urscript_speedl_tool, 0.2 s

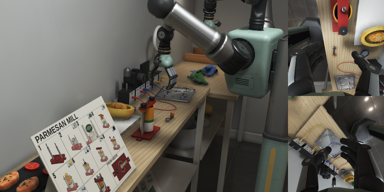R 394 377 2286, -1 100 0, 56 0 -83, 24, tips 0 -22 144, 23 20 146, 0 20 146, -23 19 146. L 106 482 1713, -1 100 -1, -88 0 48, 77, tips 0 53 145, 23 -42 146, 0 -42 147, -23 -42 147. Base. Camera 697, 1 30 95, 100 -5 0

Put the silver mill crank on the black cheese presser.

speedl(in_tool([0.002, -0.001, 0.001, 0.00, 0.00, 0.00]), a=5) # right
rq_move(207) # right
set_thumb([0.000, 0.000, 0.000]) # right
set_index([0.000, 0.000, 0.000]) # right
set_middle([0.000, 0.000, 0.000]) # right
set_ring([0.000, 0.000, 0.000]) # right
speedl(in_tool([-0.193, -0.019, 0.078, 0.00, 0.00, -1.41]), a=5) # left
rq_move(137) # left
set_thumb([0.000, -0.026, 0.000]) # left
set_index([0.000, 0.039, 0.000]) # left
set_middle([0.000, 0.036, 0.000]) # left
set_ring([0.000, 0.033, 0.000]) # left
set_base([0.000, 0.000, 0.00])
